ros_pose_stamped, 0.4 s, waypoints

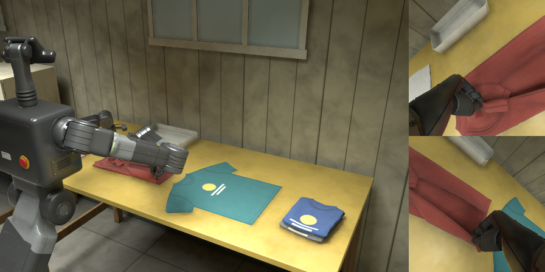R 461 -136 50, -23 1 -97, 97 -6 -23, 0, tips 14 43 124, 22 50 126, 2 49 125, -13 47 122, -27 49 109. L 515 147 39, -34 -3 -94, -94 -9 34, 0, tips 14 -41 125, 22 -50 126, 3 -50 126, -13 -47 122, -28 -49 110. Base. Camera -756 -1165 905, 78 48 -39, 52 -85 -2
right_pose: {position: {x: 0.4611, y: -0.1364, z: 0.0499}, orientation: {x: -0.725, y: -0.679, z: 0.081, w: 0.085}}
right_gripper: {position: 0.0000}
right_thumb: {thumb_x: 0.0136, thumb_y: 0.0426, thumb_z: 0.1243}
right_index: {index_x: 0.0217, index_y: 0.0500, index_z: 0.1256}
right_middle: {middle_x: 0.0024, middle_y: 0.0489, middle_z: 0.1255}
right_ring: {ring_x: -0.0129, ring_y: 0.0467, ring_z: 0.1218}
right_little: {little_x: -0.0273, little_y: 0.0493, little_z: 0.1092}
left_pose: {position: {x: 0.5147, y: 0.1465, z: 0.0386}, orientation: {x: 0.729, y: -0.662, z: -0.118, w: 0.127}}
left_gripper: {position: 0.0000}
left_thumb: {thumb_x: 0.0138, thumb_y: -0.0406, thumb_z: 0.1248}
left_index: {index_x: 0.0221, index_y: -0.0499, index_z: 0.1256}
left_middle: {middle_x: 0.0032, middle_y: -0.0500, middle_z: 0.1263}
left_ring: {ring_x: -0.0125, ring_y: -0.0472, ring_z: 0.1217}
left_little: {little_x: -0.0276, little_y: -0.0494, little_z: 0.1096}
base: {forward: 0.0000, left: 0.0000, turn_left: 0.000}

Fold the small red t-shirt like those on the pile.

right_pose: {position: {x: 0.4845, y: -0.1401, z: 0.0491}, orientation: {x: -0.702, y: -0.694, z: 0.113, w: 0.114}}
right_thumb: {thumb_x: 0.0212, thumb_y: 0.0846, thumb_z: 0.0987}
right_index: {index_x: 0.0173, index_y: 0.0240, index_z: 0.1119}
right_middle: {middle_x: 0.0055, middle_y: 0.0363, middle_z: 0.1185}
right_little: {little_x: -0.0272, little_y: 0.0492, little_z: 0.1092}
left_pose: {position: {x: 0.5146, y: 0.1466, z: 0.0385}, orientation: {x: 0.729, y: -0.662, z: -0.119, w: 0.127}}
left_thumb: {thumb_x: 0.0218, thumb_y: -0.0842, thumb_z: 0.0977}
left_index: {index_x: 0.0184, index_y: -0.0255, index_z: 0.1121}
left_middle: {middle_x: 0.0054, middle_y: -0.0348, middle_z: 0.1180}
left_little: {little_x: -0.0279, little_y: -0.0502, little_z: 0.1096}
base: {forward: -0.0001, left: 0.0000, turn_left: 0.000}
